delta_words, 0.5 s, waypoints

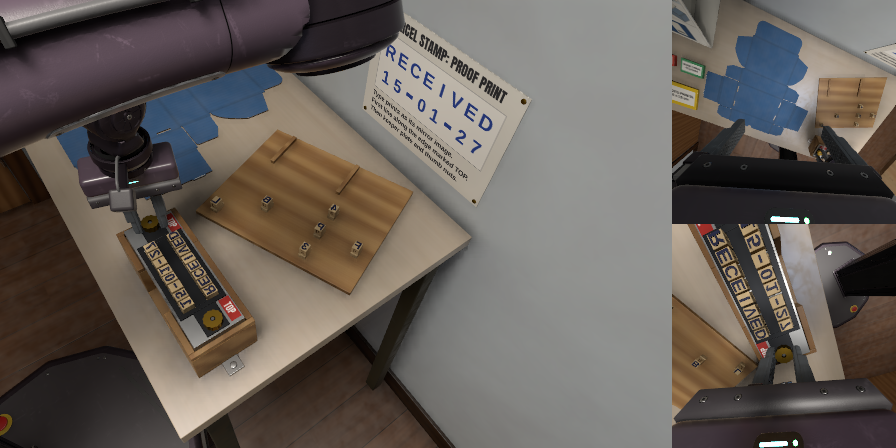R -223 544 405, 0 100 0, -93 0 -37, 24. L -226 239 748, 0 100 0, 82 0 -57, 110. Base. Camera 635, 7 79 61, 100 -8 0

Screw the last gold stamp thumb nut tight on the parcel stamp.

R down 1 cw 62 close 23 L right 0 B500500500
